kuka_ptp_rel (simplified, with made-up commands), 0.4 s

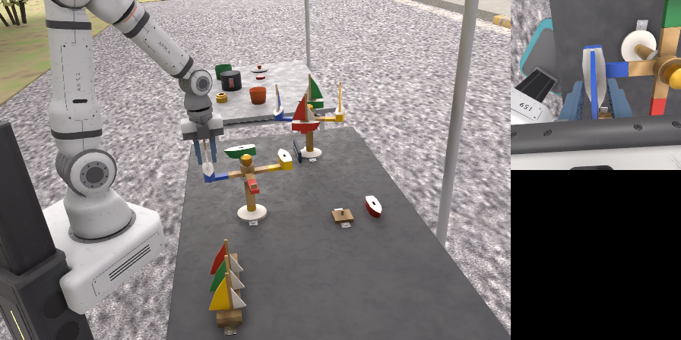R joints 19 4 138 0 38 118, 363 -106 208, -1 0 -100, 69 -72 0, 30. Torso joints 533. Base. Camera -477 -873 737, 72 52 -46, 55 -83 -9

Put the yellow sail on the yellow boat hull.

PTP_REL {A1 -0.01, A2 -1.92, A3 -0.92, A4 0.04, A5 2.88, A6 -0.04}
GRIP(35.4)
